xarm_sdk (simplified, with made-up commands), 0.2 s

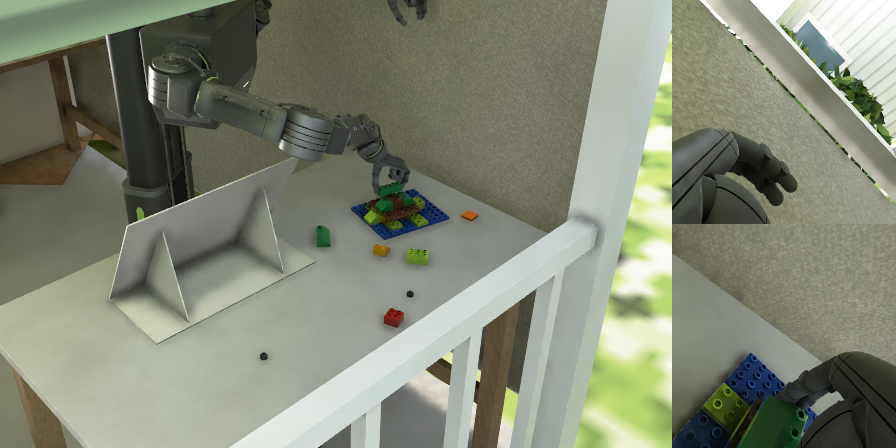R 474 87 73, 1 -1 -100, 70 71 0, 58, tips 12 6 105, 19 77 107, 5 76 105, -8 36 47, -18 35 43. L 468 340 414, 48 -13 -87, -83 23 -50, 37, tips 12 -15 104, 20 -65 105, 5 -64 105, -8 -34 55, -18 -32 50. Base. Camera 806 -1604 1077, -22 81 -55, 96 27 0
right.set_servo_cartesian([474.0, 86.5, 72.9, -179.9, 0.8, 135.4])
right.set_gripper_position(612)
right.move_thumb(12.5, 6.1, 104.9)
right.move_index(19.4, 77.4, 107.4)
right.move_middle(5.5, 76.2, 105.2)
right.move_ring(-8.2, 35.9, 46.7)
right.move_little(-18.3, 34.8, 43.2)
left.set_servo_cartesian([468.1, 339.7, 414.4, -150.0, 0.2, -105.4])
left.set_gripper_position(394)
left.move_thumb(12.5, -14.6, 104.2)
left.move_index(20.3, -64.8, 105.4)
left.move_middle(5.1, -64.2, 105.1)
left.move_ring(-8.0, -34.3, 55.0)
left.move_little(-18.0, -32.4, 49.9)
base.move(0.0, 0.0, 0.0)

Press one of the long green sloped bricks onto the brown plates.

right.set_servo_cartesian([474.3, 86.3, 66.2, -179.9, 0.9, 135.4])
right.set_gripper_position(456)
right.move_thumb(13.7, 37.5, 99.3)
right.move_index(18.7, 67.4, 108.4)
right.move_middle(5.0, 54.9, 101.1)
right.move_ring(-8.2, 36.0, 46.4)
right.move_little(-17.7, 34.1, 43.9)
left.set_servo_cartesian([468.2, 339.8, 414.3, -150.0, 0.2, -105.4])
left.set_gripper_position(397)
left.move_thumb(12.5, -13.8, 104.2)
left.move_index(20.3, -64.6, 105.4)
left.move_ring(-8.0, -34.3, 55.1)
left.move_little(-17.9, -32.4, 49.9)
base.move(-0.1, 0.1, 0.0)
